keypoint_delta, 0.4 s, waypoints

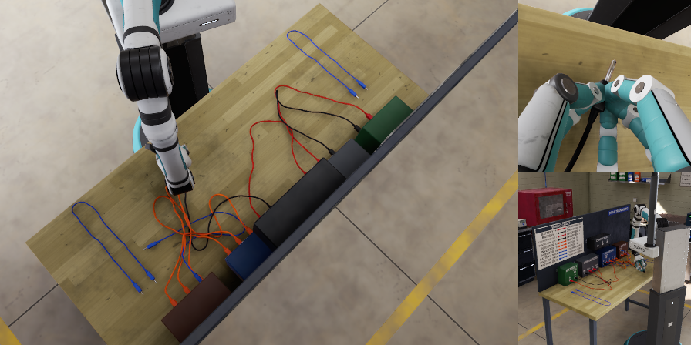R -247 1310 496, -25 73 64, 96 24 10, 5, tips 0 -9 144, 8 -2 143, 5 7 143, -5 14 146, -12 -10 145. Base. Camera 1351, 4 95 31, 100 -4 0

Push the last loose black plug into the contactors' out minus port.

R522459514509517483498518475t500511493i483505488m491487489r509480487l518512487 B500500500
